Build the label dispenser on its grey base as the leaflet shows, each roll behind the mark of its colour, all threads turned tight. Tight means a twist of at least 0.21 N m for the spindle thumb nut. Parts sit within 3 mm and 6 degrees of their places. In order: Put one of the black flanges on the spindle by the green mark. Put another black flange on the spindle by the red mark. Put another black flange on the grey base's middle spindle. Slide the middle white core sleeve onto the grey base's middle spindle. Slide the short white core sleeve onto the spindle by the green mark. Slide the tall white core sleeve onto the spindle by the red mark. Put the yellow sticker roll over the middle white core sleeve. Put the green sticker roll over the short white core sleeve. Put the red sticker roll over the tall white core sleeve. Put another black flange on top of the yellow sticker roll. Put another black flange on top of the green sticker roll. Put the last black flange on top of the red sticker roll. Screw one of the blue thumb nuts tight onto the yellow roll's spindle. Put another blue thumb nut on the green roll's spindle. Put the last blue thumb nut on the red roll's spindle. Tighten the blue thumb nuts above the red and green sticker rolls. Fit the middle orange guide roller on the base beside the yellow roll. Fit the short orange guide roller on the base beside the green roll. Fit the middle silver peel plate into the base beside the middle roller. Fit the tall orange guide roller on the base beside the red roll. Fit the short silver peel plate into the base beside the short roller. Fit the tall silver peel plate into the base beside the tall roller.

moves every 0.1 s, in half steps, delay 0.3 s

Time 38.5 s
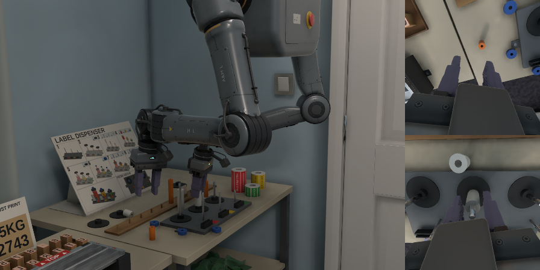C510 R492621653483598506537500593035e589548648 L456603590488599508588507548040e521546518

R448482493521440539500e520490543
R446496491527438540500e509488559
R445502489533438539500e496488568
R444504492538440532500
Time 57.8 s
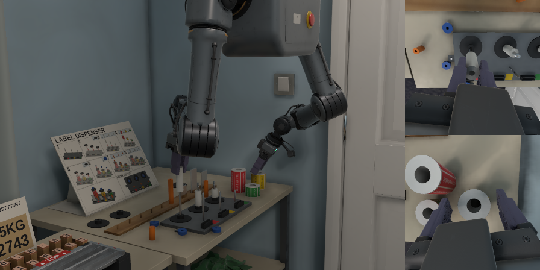C510 R550624724454587518537500593077e599545641 L477600630487598511566500575022e495550533

R502504500500500500460 L500552500
R502504500500500500490 L500532500
R502504500500500500490 L500516500500500500513
R500504498500500500490
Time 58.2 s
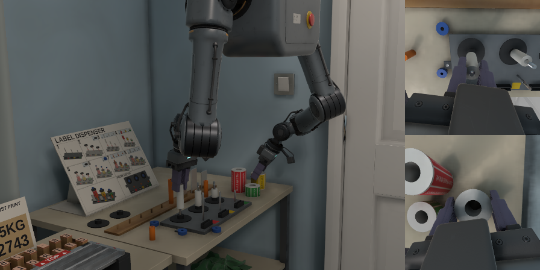C510 R550627724453587519537500593057e599545641 L477613630487599511566500575022e496550534

hold
hold
hold
hold
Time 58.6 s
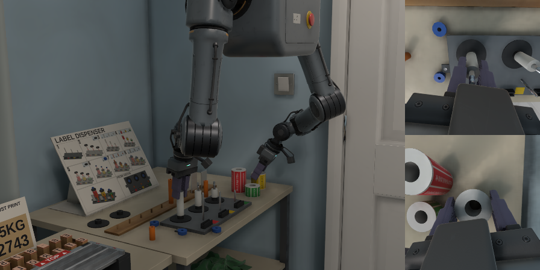C510 R550627724453587518537500593057e599545641 L477618630487598512566500575022e496550534

L500496500
L500484500
L500466500
L500442498
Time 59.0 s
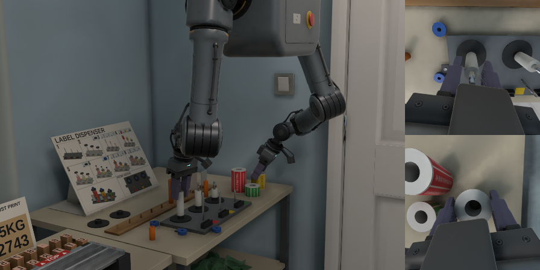C510 R550627724453587518537500593057e599545641 L477618630487598512566500575035e496550534

L495426497
L472436489
L446458481498500498505
L426482474
